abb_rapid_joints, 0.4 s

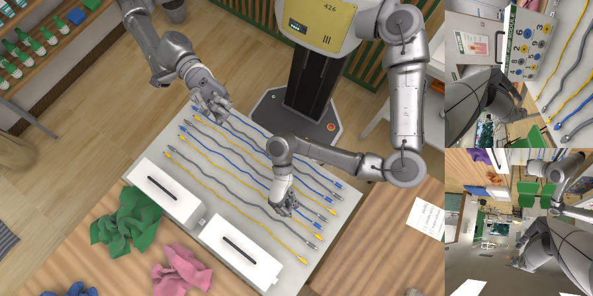R joints 70 61 -57 110 -37 8 -22, 632 -9 616, 55 62 56, -13 73 -67, 9, tips 16 33 134, 17 68 136, 7 47 81, -11 43 72. L joints 58 45 -84 115 16 -108 64, 615 239 154, 5 70 -71, -100 7 0, 9, tips 16 -33 134, 17 -68 136, 7 -47 80, -11 -43 71. Torso joints 794. Base. Camera 852 227 1252, -25 -26 -93, -56 83 -8
T_ROB_R: MoveAbsJ [70.3,61.4,-56.6,109.8,-37.1,8.2,-22.4], vmax, fine, tool0;
T_ROB_R: g_MoveTo 8.7;
T_ROB_R: Set_thumb [15.6,32.5,134.3];
T_ROB_R: Set_index [16.6,68.1,135.8];
T_ROB_R: Set_middle [6.8,46.8,80.7];
T_ROB_R: Set_ring [-10.8,43.4,71.5];
T_ROB_L: MoveAbsJ [58.4,45.0,-84.4,115.0,16.1,-108.1,63.6], vmax, fine, tool0;
T_ROB_L: g_MoveTo 8.8;
T_ROB_L: Set_thumb [15.6,-32.7,134.3];
T_ROB_L: Set_index [16.7,-68.4,135.7];
T_ROB_L: Set_middle [6.7,-47.0,80.3];
T_ROB_L: Set_ring [-10.7,-43.0,71.2];
Set_torso [794.1];
Set_base [0.0,0.0,0.0];

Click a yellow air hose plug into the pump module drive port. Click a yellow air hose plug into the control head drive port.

T_ROB_R: MoveAbsJ [70.3,56.0,-69.2,114.4,-18.7,-28.1,9.2], vmax, fine, tool0;
T_ROB_R: g_MoveTo 8.8;
T_ROB_R: Set_thumb [15.4,32.5,134.3];
T_ROB_R: Set_index [15.8,68.6,135.1];
T_ROB_R: Set_middle [6.7,46.7,80.7];
T_ROB_R: Set_ring [-10.8,43.4,71.6];
T_ROB_L: g_MoveTo 9.1;
T_ROB_L: Set_thumb [15.6,-32.7,134.5];
T_ROB_L: Set_index [16.2,-68.5,134.9];
T_ROB_L: Set_middle [6.6,-47.2,79.4];
T_ROB_L: Set_ring [-10.7,-42.9,70.9];
Set_base [-0.1,-0.1,0.0];
